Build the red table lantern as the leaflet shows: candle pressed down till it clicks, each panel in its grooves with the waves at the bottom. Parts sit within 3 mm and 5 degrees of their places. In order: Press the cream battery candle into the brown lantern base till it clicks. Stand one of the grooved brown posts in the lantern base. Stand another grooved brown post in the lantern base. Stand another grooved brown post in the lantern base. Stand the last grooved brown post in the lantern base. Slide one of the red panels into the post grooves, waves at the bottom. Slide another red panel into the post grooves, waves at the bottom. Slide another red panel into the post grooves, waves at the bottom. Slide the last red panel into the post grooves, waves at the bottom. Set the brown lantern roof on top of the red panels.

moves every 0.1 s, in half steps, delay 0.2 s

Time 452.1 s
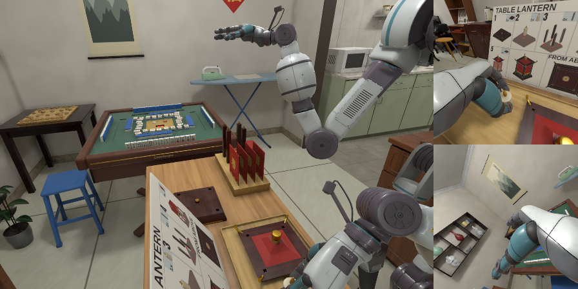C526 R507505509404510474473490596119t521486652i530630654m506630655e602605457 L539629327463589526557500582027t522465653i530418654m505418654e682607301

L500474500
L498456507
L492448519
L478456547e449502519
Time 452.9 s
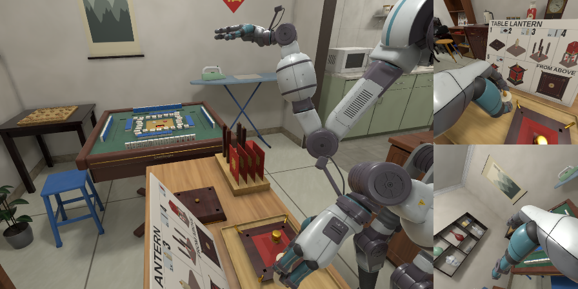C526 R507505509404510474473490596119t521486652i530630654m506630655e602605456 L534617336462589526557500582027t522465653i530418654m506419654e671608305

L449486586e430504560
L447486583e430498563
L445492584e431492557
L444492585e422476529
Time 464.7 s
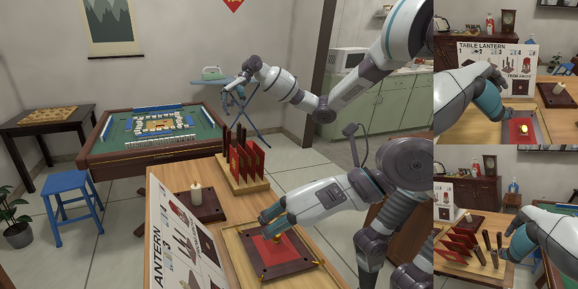C526 R519585502509587452402499481020t521530653i522587655m509554593e637596533 L533595343474584547587500549057t522480653i530403654m505403654e666578270

R507500492
hold
hold
hold
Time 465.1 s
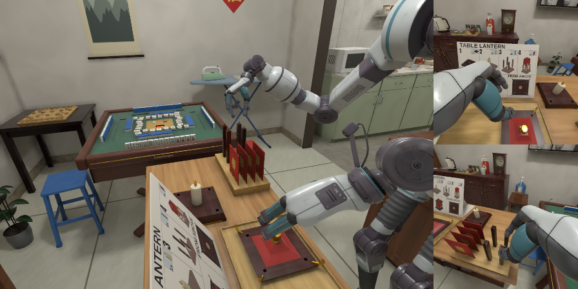C526 R524586498512588455403500474020t521530653i522587655m509554593e639596534 L533595343474584547587500549057t522480653i530403654m505403654e666578270

R502512496
R504528492
R504540489e517518482
R503546490e517520480
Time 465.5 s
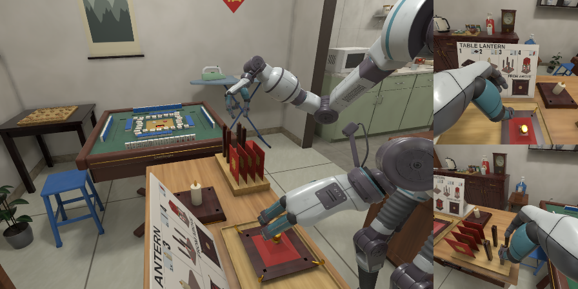C526 R524588497512588454403500474020t521530653i522587655m509554593e639596533 L533595343474584547587500549057t522480653i530403654m505403654e666578270

R502546493
R501540494t500502500i500497500
R502528496t500505500i501494500
R500518497t500505500i501494500
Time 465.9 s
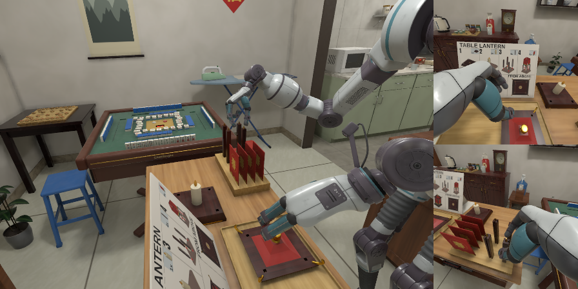C526 R524597495512588454403500474020t521530653i522586655m509554593e643600530 L533595343474584547587500549057t522480653i530403654m505403654e666579270

Rt500505500i501494500
R500502500t500504500i500494500
Rt500503500i500494500
Rt500504500i501494500
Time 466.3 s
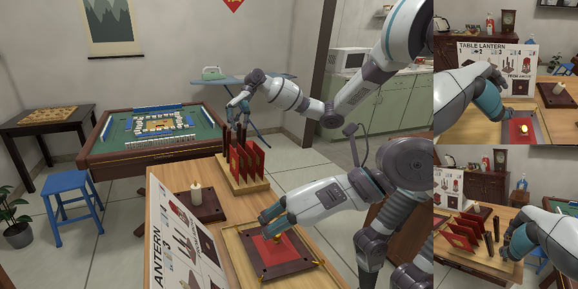C526 R524600495512588454403500474011t521536653i523579655m509554593e644601529 L533595343474584547587500549057t522480653i530403654m505403654e666578270

Rt500504500i501494500
Rt500499500i500498500
Rt500503499i500496498m500500499
Rt500507498i501493497m500500496
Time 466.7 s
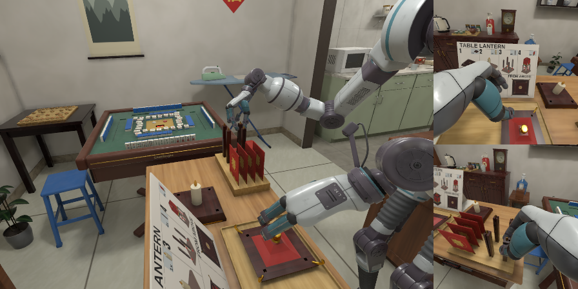C526 R525600495512588454403500474005t522538654i524574656m509554593e644601529 L533595343474584547587500549057t522480653i530403654m505403654e666578270

Rt501510497i502491497
Rm500500496
R500498500t501509498m500500496
R500490500m500500496
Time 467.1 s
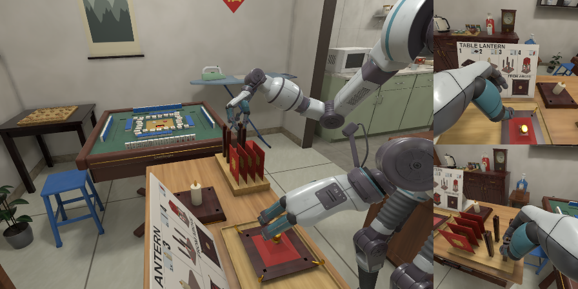C526 R525601495512588454403500474004t521539653i524573655m509554589e644601529 L533595343474584547587500549057t522480653i530403654m505403654e666579270

R500480500m500500496
R500470500
R500462500m500500496
R500456500
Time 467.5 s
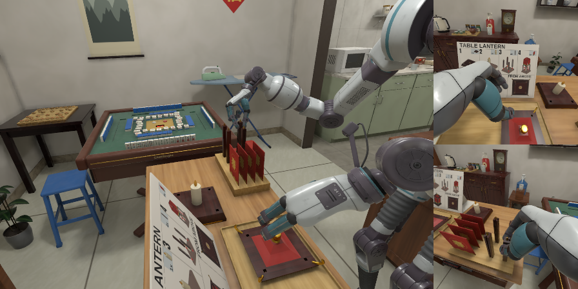C526 R525598495512588454403500474004t521539653i525573655m509554584e644600529 L533595343474584547587500549057t522480653i530403654m505403654e666579270

R500454500t502508498m500500496
R500468500
R500486500m500501498
hold
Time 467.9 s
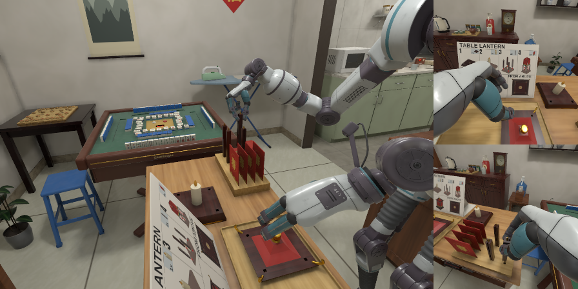C526 R524588495512588455403500474004t521539653i525573655m509554580e640598532 L533595343474584547587500549057t522480653i530403654m505403654e666578270

hold
hold
R499470496e483494500
R497436490e468484507
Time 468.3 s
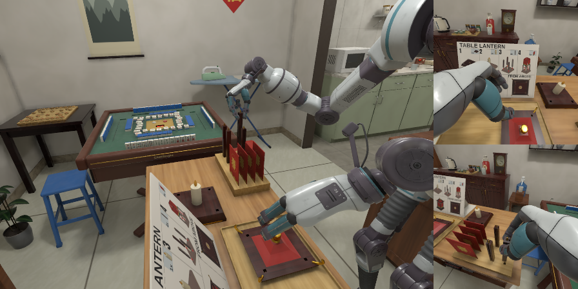C526 R525587495512588454403500474005t522539653i525573655m509555579e640597533 L533595343474584547587500549057t522480653i530403654m505403654e666579270

R494410482e455472517
R494402475502502499500e444464519
R490400467
R487402460499502498500
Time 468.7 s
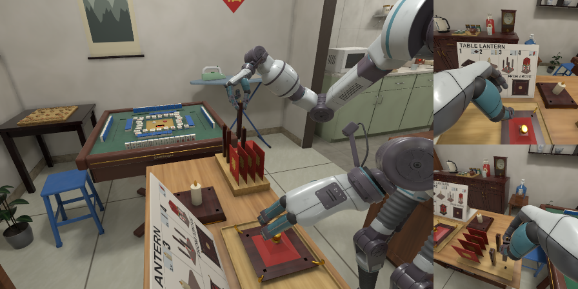C526 R524573492512588455403500475005t522539653i525573655m509555579e634594534 L533595343474584547587500549057t522480653i530403654m505403654e666578270

R483412445499502498500
R479426428500504500500
R474454412500504500500e433480478
R472482403e440494463
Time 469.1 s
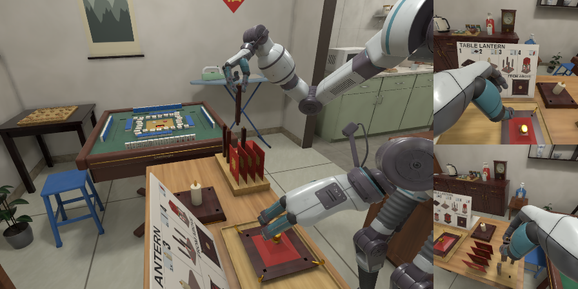C526 R521553481512588455403502477005t522539653i525573655m509555579e619584537 L533595343474584547587500549057t522480653i530403654m505403654e666578270

R470508400499502498500e453508455
R469526403
R472544406498502501500
R475556411498504501500
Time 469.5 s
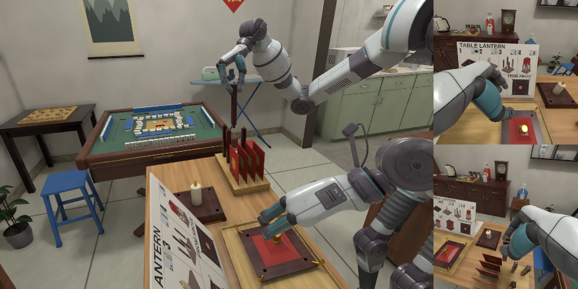C526 R514551460513589455402503478005t522539653i525573655m509555579e606581531 L533595343474584547587500549057t522480653i530403654m505403654e666578270

R475560414
R475562414
R475564414500502500500t503509498
R476564415
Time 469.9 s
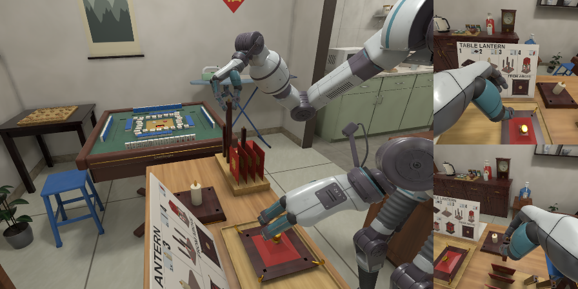C526 R509562441512588455402503480005t522539653i525573655m509555579e601586520 L533595343474584547587500549057t522480653i530403654m505403654e666578270

R475564416
R475566416500504503500e497532437
R476566415e498532434
R476564415500502500500e497526437
